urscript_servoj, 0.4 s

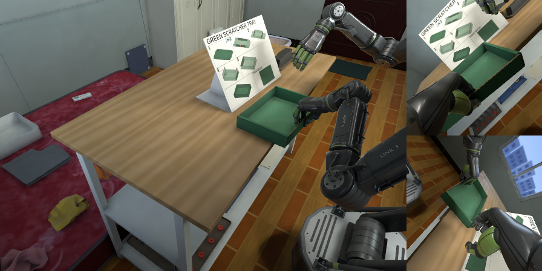R joints 40 43 -20 100 83 -90 -63, 489 -234 911, 29 0 -96, 0 100 0, 36, tips 15 21 124, 21 72 125, 4 72 125, -12 73 122, -27 74 109. L joints 30 23 -63 128 1 -93 56, 384 16 811, 14 -3 -99, -96 22 -14, 0, tips 15 -39 124, 21 -51 126, 4 -50 125, -13 -48 122, -28 -48 109. Torso joints 371. Base. Camera 251 874 1384, 43 -65 -63, -83 -56 0
servoj([0.6986, 0.7490, -0.3418, 1.7412, 1.4410, -1.5729, -1.1013]) # right
rq_move(159) # right
set_thumb([0.015, 0.021, 0.124]) # right
set_index([0.021, 0.072, 0.125]) # right
set_middle([0.004, 0.072, 0.125]) # right
set_ring([-0.012, 0.073, 0.122]) # right
set_little([-0.027, 0.074, 0.109]) # right
servoj([0.5277, 0.3929, -1.1025, 2.2322, 0.0169, -1.6267, 0.9773]) # left
rq_move(255) # left
set_thumb([0.015, -0.039, 0.124]) # left
set_index([0.021, -0.051, 0.126]) # left
set_middle([0.004, -0.050, 0.125]) # left
set_ring([-0.013, -0.048, 0.122]) # left
set_little([-0.028, -0.048, 0.109]) # left
set_torso([0.371])
set_base([0.000, 0.000, 0.0000])

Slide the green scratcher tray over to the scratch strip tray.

servoj([0.6977, 0.7495, -0.3409, 1.7402, 1.4420, -1.5725, -1.1029]) # right
set_thumb([0.015, 0.020, 0.124]) # right
set_index([0.021, 0.073, 0.125]) # right
servoj([0.5283, 0.3914, -1.1038, 2.2317, 0.0147, -1.6277, 0.9771]) # left
set_thumb([0.016, -0.073, 0.106]) # left
set_index([0.017, -0.021, 0.108]) # left
set_middle([0.004, -0.046, 0.123]) # left
set_ring([-0.012, -0.042, 0.119]) # left
set_base([0.000, -0.106, -0.0001])
